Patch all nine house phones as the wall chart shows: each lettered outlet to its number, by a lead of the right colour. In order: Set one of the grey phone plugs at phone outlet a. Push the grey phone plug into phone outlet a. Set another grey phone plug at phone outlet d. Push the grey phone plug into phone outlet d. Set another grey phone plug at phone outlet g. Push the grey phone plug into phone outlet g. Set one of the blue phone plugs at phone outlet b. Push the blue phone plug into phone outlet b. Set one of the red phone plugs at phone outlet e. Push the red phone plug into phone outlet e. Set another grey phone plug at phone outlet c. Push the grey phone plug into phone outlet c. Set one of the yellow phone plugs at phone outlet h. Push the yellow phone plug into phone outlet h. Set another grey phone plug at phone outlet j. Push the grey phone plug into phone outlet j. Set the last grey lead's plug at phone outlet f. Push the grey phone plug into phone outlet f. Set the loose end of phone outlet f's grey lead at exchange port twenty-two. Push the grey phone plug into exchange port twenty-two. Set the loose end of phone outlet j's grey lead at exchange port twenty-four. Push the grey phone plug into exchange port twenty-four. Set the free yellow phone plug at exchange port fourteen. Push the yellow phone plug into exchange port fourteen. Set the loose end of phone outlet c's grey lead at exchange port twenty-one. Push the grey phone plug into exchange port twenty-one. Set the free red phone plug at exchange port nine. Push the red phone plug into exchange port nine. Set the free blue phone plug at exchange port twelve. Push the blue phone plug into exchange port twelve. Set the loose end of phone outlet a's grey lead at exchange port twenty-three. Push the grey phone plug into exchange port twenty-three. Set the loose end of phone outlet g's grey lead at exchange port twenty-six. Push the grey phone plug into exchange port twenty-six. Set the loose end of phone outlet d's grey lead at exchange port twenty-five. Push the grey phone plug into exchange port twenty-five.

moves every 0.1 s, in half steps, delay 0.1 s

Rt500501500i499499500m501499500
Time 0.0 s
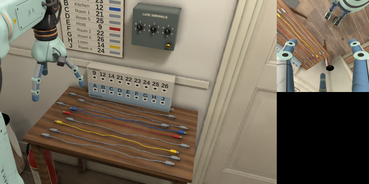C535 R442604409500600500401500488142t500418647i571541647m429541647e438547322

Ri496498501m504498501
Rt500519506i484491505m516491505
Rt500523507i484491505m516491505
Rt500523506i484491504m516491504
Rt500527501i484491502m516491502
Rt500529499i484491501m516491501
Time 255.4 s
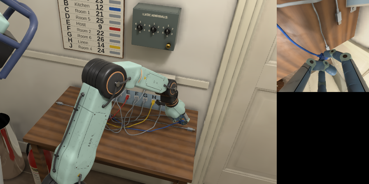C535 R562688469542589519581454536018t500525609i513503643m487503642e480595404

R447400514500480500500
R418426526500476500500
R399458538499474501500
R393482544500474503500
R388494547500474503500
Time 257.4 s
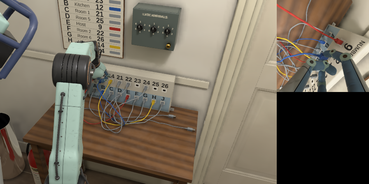C535 R460670518509589544523455586018t500525609i513503643m487503642e457591405

R503522521
hold
hold
hold
hold
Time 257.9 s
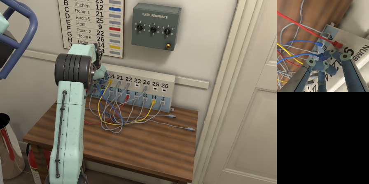C535 R460673522509589545523454586018t500525609i513503643m487503642e457594411

hold
hold
hold
hold
hold
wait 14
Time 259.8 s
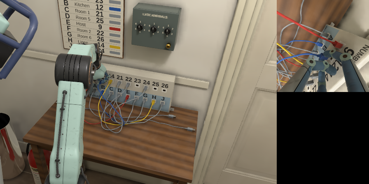C535 R460673522509589545523454586018t500525609i513503643m487503642e457594410

hold
hold
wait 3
R502502507496500499500
R504502514491500498500
R504502517
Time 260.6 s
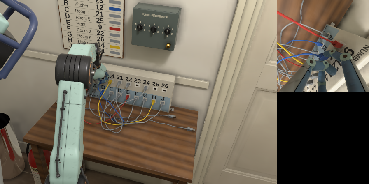C535 R461674523509590543523456587018t500525609i513503643m487503642e457595411

R504500517
R504500517
R504500517
R503500508
R501500501
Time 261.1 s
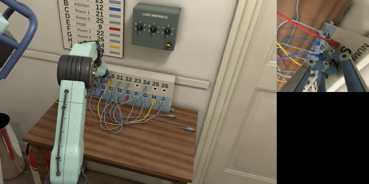C535 R461674527510591541523458588017t500525610i512500642m487500641e457598416

hold
R500502500
hold
hold
hold
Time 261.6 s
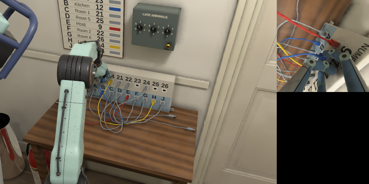C535 R461674526510590542523457588018t500525609i513501642m487501641e457597416

hold
Ri498502498m502502498
Ri506504499m494504499
Rt500500501i506505499m494504499
Rt500501500i506505499m494505499
Rt500500497i508506501m492507501
Ri504505504m496506504
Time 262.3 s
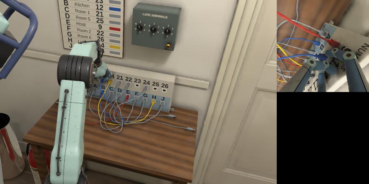C535 R462674527510590542523457588027t500526610i519506640m481506640e457598416

Ri499503503m502503503
Ri497501503m505501503
Ri498501503m506500502
Rt500500501i500501502m501501503
Ri500501501m499501502
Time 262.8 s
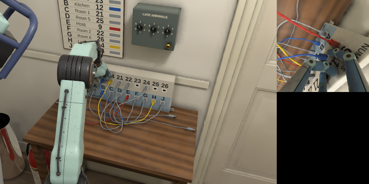C535 R461674527510590542523457588030t500525607i520511646m482510645e457598416

Rt500500502m497501501
R500500497t500500502m496501501
R499504477t500500503m496502501
R496506459m499501500
R495502466m501500499
Rm503499499
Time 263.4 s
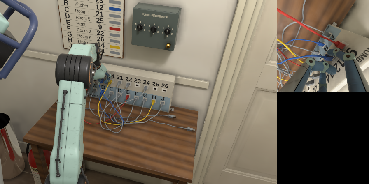C535 R461674521510590542523457587033t500525611i520511646m478512647e457595412

Rm502500500
hold
Ri493497501m507496501
hold
Ri493496501m506496501
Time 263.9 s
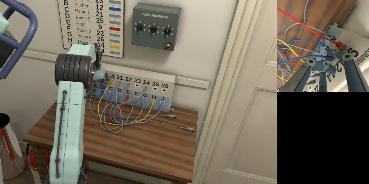C535 R461674520510590542523457588027t500525611i518510647m483510647e457594411

Ri492495499m507496499
hold
Ri494497498m504498499
Ri493498498m505497499
Ri493499498m507496498
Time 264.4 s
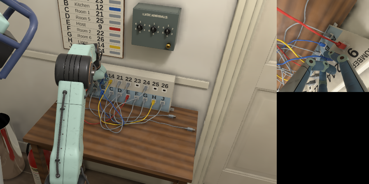C535 R461675520510590542523457588016t500525611i509504647m489506647e457594411

Ri493499498m509495497
Ri493500498m511495496
Ri493501497m512495494
Rt500500497i492503496m511496493
hold
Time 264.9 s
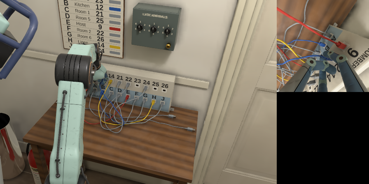C535 R461674520510590542523457588014t500525611i509504647m491505648e457594411

R499500501
R496496504
R493494507
R496496510t500500501i499502501m500501500
R501498514i498503501m500503500
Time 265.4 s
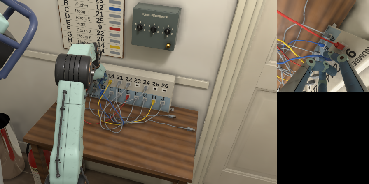C535 R460674521510591541523457588013t500525608i509503646m491503646e457595411

R504498514t500500502i498506502m501507501
R505500515t500500501i497509501m503511501
R504498514t500500498i496512501m503512502
R502498513t500500497i497513501
R505498510
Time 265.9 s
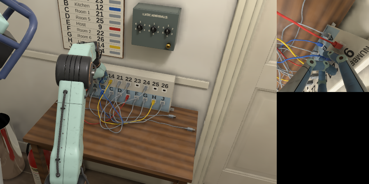C535 R460674523510591541523458588014t500525608i509503647m490502647e457596413

R508500510
R506504511
R503504511t500500501i499502499m501503500
R500502506i498504499m502506500
R500502500t500500502i497506499m503508501
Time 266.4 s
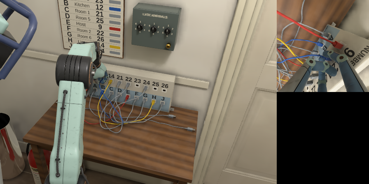C535 R461674523510591541523458588014t500525608i510502646m491501646e457596413

R500500497t500500502i495509500m504512501
Rt500500501i493510500m504512502
Rt500500498i492508500m504511501
hold
Ri507504499m493504499
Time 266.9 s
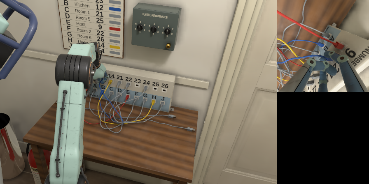C535 R460674522510591541523458588016t500525608i510507648m491506648e457595412

Ri507503500m493504500
Ri507503499m493504499
Rt500500501i506504499m494505499
Ri506505499m493505499
Rt500500502i507505501m493504501
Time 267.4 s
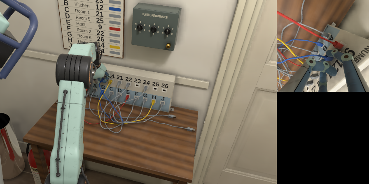C535 R461674523510590542523457588027t500525608i517510646m483511646e457595413

Rt500500502i505503501
Rt500500503
Ri501500500m499500500
hold
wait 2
R515484486
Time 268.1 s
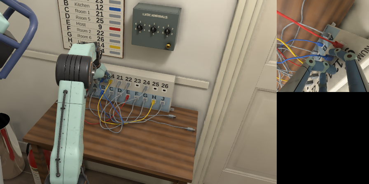C535 R461674523510590542523457588036t500525611i523514647m477514647e457595413

R531470471
R552464460499500499500
R569466460497500497500
R590474460496500496500
R606484460494500495500
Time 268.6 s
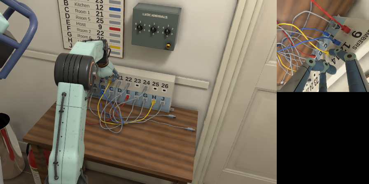C535 R473666514511591541522458588036t500526611i523513647m477514647e459591405

R613494464493502493500
R614502469494502492500
R616504470494500492500
R616504470492500490500
R617502471492502490500
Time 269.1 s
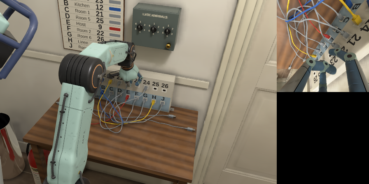C535 R505665504516592536520462590036t500525611i523513647m477514647e465590402

R616504470494502492500
R616506470494502492500
R615514471492502490500
R609530474494502489500
R602552476495502490500
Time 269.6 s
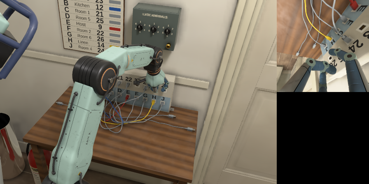C535 R537668496523593529518466592036t500525611i523513647m477514647e474594405

R587570478494500492500
R574582483495500493500
R560582487495502493500
R550574489497502494500
R543562491498500496500
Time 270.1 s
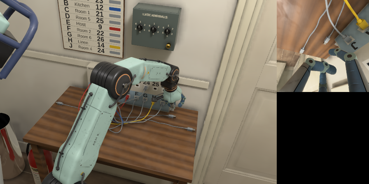C535 R559689490529593525517470594036t500525611i523513647m477514647e486603413

R534550493
R518528495
R506508500
R500500500
hold
Ri509505500
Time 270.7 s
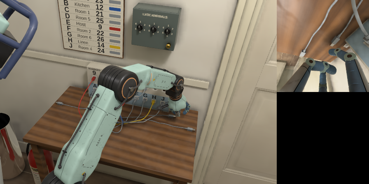C535 R564696489530592524516470594037t500526611i523513647m477514647e490606415

Ri515508503
Ri515509503
Ri515509501
Ri516509500
Ri516509499
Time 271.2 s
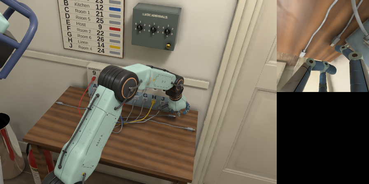C535 R564696489530592524516470594051t500525611i542524649m477514647e490606415

Ri516509498
Ri514508497
Ri510506498
hold
hold
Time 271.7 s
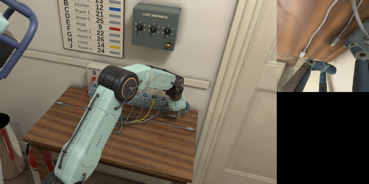C535 R564696489530592524516470594067t500525612i563536647m477514647e490606415

R498518509
R498536517t500500499
R499540513t500499498
R500530503t500499498
R499520489t500499498
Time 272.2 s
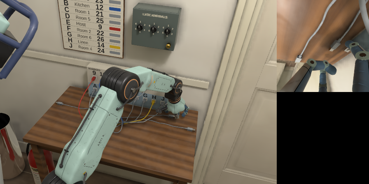C535 R564703491530592524516470594068t500525610i564537647m477514647e491609418

R497510476t500500497
R495502461t500500497
R495502449
R493500442t500500499
R491500441
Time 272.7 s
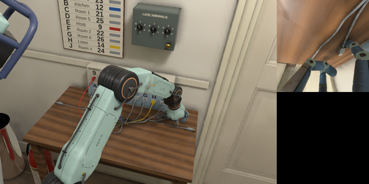C535 R563705482530592525516470594068t500525606i564537647m477514647e490606414

R493500442t500500501
R493500442
R493500439t500500502
R494494446t500501502
R499468475
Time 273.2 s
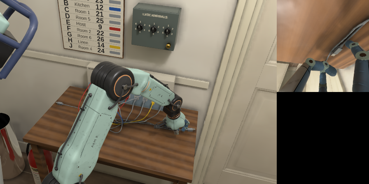C535 R560705466530592525516469594068t500525608i564537647m477514647e486598406

R501446501t500500502
R502460510t500500501
Rt500500498
Rt500500497
hold
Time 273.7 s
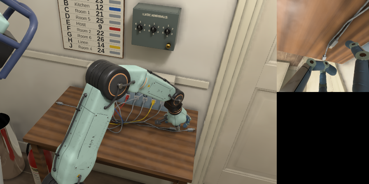C535 R561697465530592525516470594068t500525608i564537647m477514647e483595403

Ri495497500
Ri484491503
Rt500500501i484491503
Rt500500502i485491502
Rt500500502i485491500
Rt500500502i485491499
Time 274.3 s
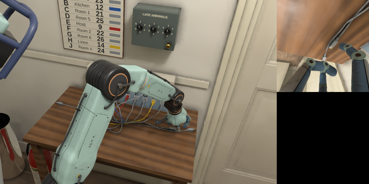C535 R561697465530592524516470594054t500525608i546527650m477514647e483595403

Rt500500502i485491498
Rt500500502i486491498
Ri489493498
hold
hold
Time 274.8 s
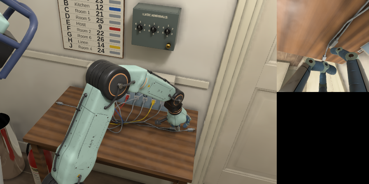C535 R561697465530592524516470594039t500525611i526515647m477514647e483595403

R486498512500506500500
R471496523501512501500
R474496520503526503500
R486498512507542504500
R493500507509548505500
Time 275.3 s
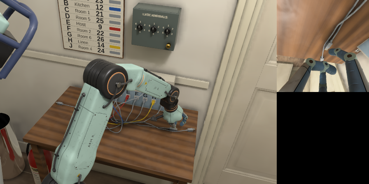C535 R556696468531592522527469591037t500525611i523513647m477514647e481595404

R492500506509550505500
R492500506509550502500
R495500506510548501500
R495500506510548501500
R495500506510550501500
